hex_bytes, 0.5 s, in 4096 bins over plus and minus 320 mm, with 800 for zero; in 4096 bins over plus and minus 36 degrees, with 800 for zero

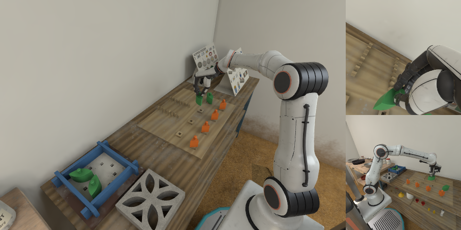R 176 554 914, -5 100 6, -72 -7 69, 4, tips 22 53 177, 34 78 178, 9 80 178, -14 58 81, -31 59 74. Base. Camera 736, 0 63 78, 100 -1 0

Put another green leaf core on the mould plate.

B7D8687B37FB80681AFFF8008008008008008008017F980280380C7F8800800800800800800
